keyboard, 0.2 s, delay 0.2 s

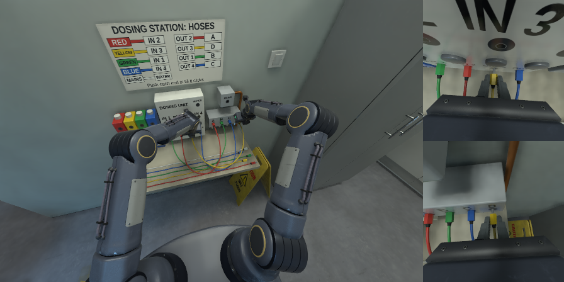R 173 564 693, -14 82 55, 97 0 25, 14. L -125 607 621, -11 87 48, 97 0 24, 16. Base. Camera 707, 0 73 68, 100 0 0

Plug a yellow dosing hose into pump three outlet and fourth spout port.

R> f1 w3 x14 L> a3 f1 w1 x16
